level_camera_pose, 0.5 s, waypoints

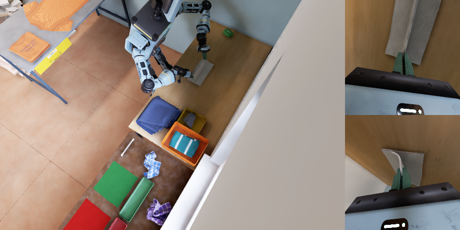R 128 1660 1084, 61 77 17, -74 48 48, 3. L 263 1660 1291, 23 84 -49, -74 48 47, 4. Base. Camera 1725, -3 92 39, 100 3 0
R532915521561577517426548548003 L566915573523584451426548547004 B500500500

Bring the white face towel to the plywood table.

R528922524570571506434562542002 L561922576535575444434562542000
